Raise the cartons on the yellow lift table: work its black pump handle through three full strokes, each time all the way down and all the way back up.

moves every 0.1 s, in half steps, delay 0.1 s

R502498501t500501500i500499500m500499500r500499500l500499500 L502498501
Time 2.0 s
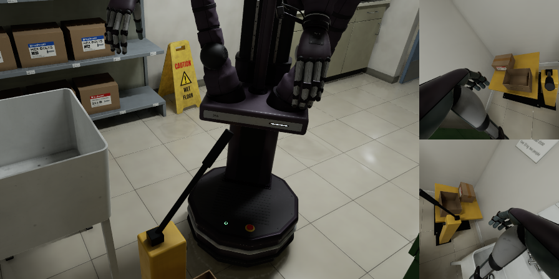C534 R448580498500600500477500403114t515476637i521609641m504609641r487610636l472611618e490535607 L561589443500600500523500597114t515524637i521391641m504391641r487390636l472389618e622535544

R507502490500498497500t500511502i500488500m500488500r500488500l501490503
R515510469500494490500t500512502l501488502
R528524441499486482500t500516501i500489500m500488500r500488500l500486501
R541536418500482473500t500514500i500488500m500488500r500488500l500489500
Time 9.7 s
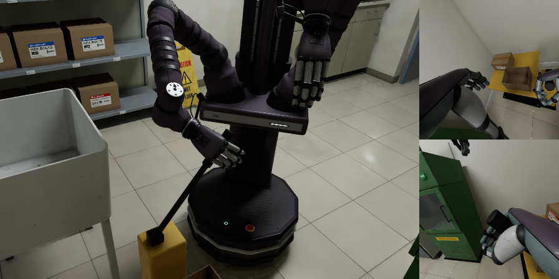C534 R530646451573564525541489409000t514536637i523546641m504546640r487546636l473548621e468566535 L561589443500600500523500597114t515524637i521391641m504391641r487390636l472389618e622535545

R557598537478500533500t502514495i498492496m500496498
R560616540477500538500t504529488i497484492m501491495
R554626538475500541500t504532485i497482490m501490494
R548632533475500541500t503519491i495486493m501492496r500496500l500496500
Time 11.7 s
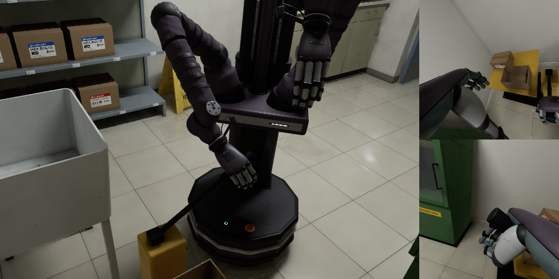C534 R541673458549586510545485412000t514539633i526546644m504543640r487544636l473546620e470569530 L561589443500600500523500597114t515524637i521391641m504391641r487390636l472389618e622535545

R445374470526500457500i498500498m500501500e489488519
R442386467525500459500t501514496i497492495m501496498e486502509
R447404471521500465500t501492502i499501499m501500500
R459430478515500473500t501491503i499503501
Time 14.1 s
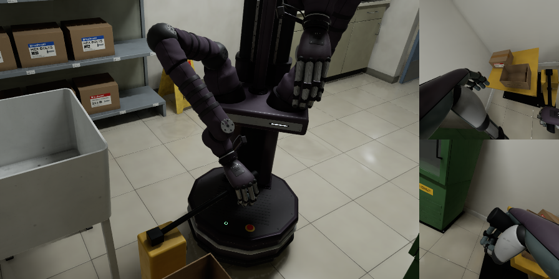C534 R544696460529596497548483414000t515544635i524541639m504545640r487542636l473545621e468583522 L561589442500600500523500597114t515524637i521391641m504391641r487390636l472389618e622535545

R477364488525500459500t500496501i497501501m500498500
R469362482526500457500t500491502i499502501m500499500
R459364478528500456500e508452536
R453368473525500456500t500493502i500501501e500470527
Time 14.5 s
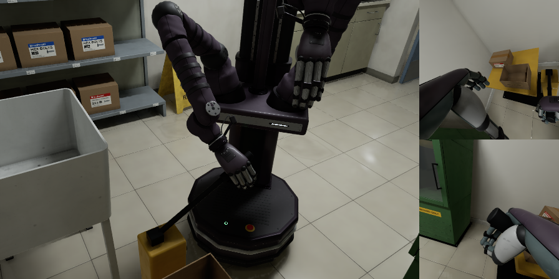C534 R541673458550586511545485412000t513540635i522543640m504544640r487542636l473545621e471568530 L561589443500600500523500597114t515524637i521391641m504391641r487390636l472389618e622535545

R445374470525500459500i501501501e491486518
R442386467524500461500i501503500m500502500r500504500l500504500e486502509
R447404471521500465500
R459430478515500473500t500506498i499498498m500499499
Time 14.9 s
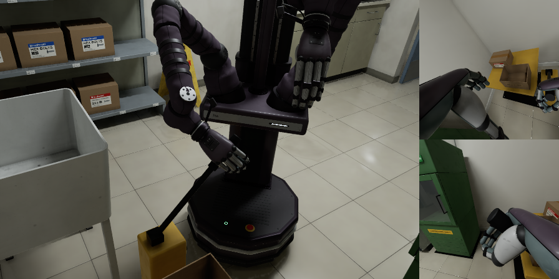C534 R533652453568570522542488410000t514534637i523546641m504545640r487544636l473547621e471564534 L561589442500600500523500597114t515524637i521391641m504391641r487390636l472389618e622534545

R473456485510500483500t502522492i497488494m500494497
Rt505534484i496481489m501490494
Rt505529486i497483490m501491495
R499496502t503518491i498487493m501493496
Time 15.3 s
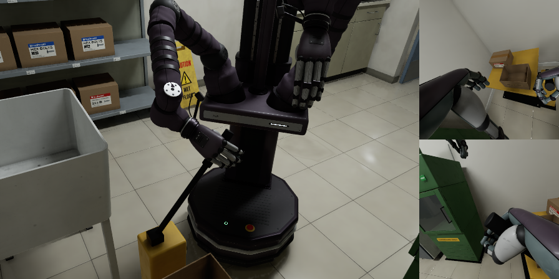C534 R529644450574562526541489409000t513543635i520545640m503545640r487546636l473548621e469566534 L561589443500600500523500597114t515524637i521391641m504391641r487390636l472389618e622535545

Rt504510495i503490495m501494497
Rt502502498i503494497m501497498
R499496502t500497501i500499500m501498500r500501500l500501500
R496492499t499483505i501512504m500513504r499514503l499515505
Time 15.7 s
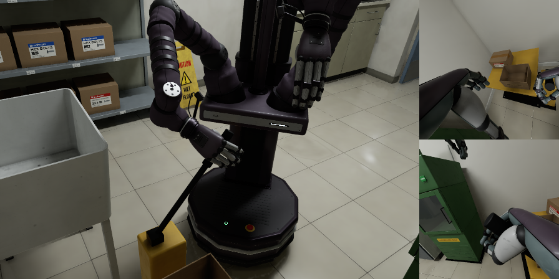C534 R529644450575562526540489409000t514543634i523544640m503545640r487546636l473549621e469566534 L561589443500600500523500597114t515524637i521391641m504391641r487390636l472389618e622535545

R490486497t497454507i504540507m498542505r498541505l498542505
R473472490t498437502i503560503m498554502r499555500l499553498
R453458486t502453497i501549498m501546497r501540497l501536494
R429440482t503475494i496527495r502519497l502516494
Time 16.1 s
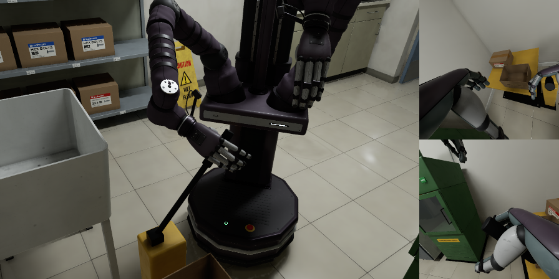C534 R526641449575561526540489409092t511488641i527596646m501593645r486595640l471598624e469565535 L561589442500600500523500597114t515524637i521391641m504391641r487390636l472389618e622535545

R412428485i496508496m502510497r501510497l500509496
R398418490t501497499i497502498l500505498
R394414499l500503499
R391412509t500501501i499500500l500501499
